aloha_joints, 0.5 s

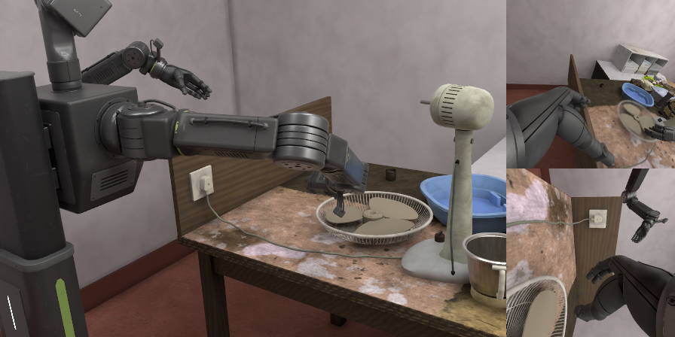R joints 90 73 -121 89 4 38 14, 540 -321 130, 73 25 -63, -14 97 22, 47, tips 13 9 105, 20 69 106, 5 69 105, -8 34 56, -18 33 50. L joints 77 54 -55 115 84 -61 84, 515 85 375, -9 -79 -60, -98 -2 17, 81, tips 13 10 103, 18 -89 104, 3 -89 105, -11 -90 102, -24 -88 86. Torso joints 637. Camera -593 -1039 646, 73 61 -31, 62 -78 -7
[1.339, 0.934, -0.968, 2.000, 1.466, -1.071, 1.459, 1.00, 0.013, 0.010, 0.103, 0.018, -0.089, 0.104, 0.003, -0.089, 0.105, -0.011, -0.090, 0.102, -0.024, -0.088, 0.086, 1.568, 1.280, -2.108, 1.551, 0.066, 0.671, 0.243, 0.58, 0.013, 0.009, 0.105, 0.020, 0.069, 0.106, 0.005, 0.069, 0.105, -0.008, 0.034, 0.056, -0.018, 0.033, 0.050, 0.637]

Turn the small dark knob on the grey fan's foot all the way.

[1.339, 0.934, -0.968, 2.000, 1.465, -1.070, 1.459, 1.00, 0.013, 0.010, 0.103, 0.018, -0.089, 0.104, 0.003, -0.089, 0.105, -0.011, -0.090, 0.102, -0.024, -0.088, 0.086, 1.563, 1.350, -2.093, 1.525, 0.223, 0.412, 0.315, 0.58, 0.013, 0.010, 0.105, 0.020, 0.069, 0.106, 0.005, 0.069, 0.105, -0.008, 0.034, 0.056, -0.018, 0.033, 0.050, 0.637]
